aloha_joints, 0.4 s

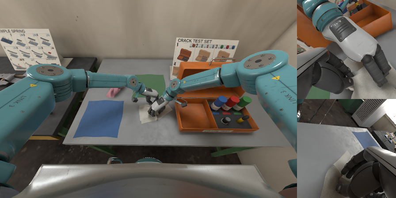R joints 92 18 -133 79 -25 35 82, 417 -51 835, -1 4 -100, -36 93 4, 23, tips 15 30 124, 21 67 125, 4 68 125. L joints 83 15 -113 73 119 -28 -33, 472 -26 860, -15 -8 -98, -30 95 -3, 0, tips 15 -45 122, 21 -55 125, 4 -54 125. Torso joints 352. Base. Head 0 54. Camera 125 0 1398, 58 0 -81, 0 -100 0
[1.456, 0.266, -1.970, 1.275, 2.069, -0.497, -0.568, 0.00, 0.015, -0.045, 0.122, 0.021, -0.055, 0.125, 0.004, -0.054, 0.125, 1.606, 0.313, -2.313, 1.383, -0.433, 0.607, 1.430, 0.24, 0.015, 0.030, 0.124, 0.021, 0.067, 0.125, 0.004, 0.068, 0.125, 0.352, 0.000, 0.000, 0.000, 0.001, 0.948]

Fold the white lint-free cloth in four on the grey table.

[1.455, 0.266, -1.970, 1.273, 2.070, -0.498, -0.568, 0.00, 0.019, -0.070, 0.109, 0.020, -0.035, 0.116, 0.005, -0.046, 0.120, 1.595, 0.319, -2.306, 1.381, -0.432, 0.606, 1.417, 0.00, 0.019, 0.061, 0.112, 0.020, 0.046, 0.118, 0.004, 0.057, 0.121, 0.352, 0.000, 0.000, 0.000, 0.002, 0.948]
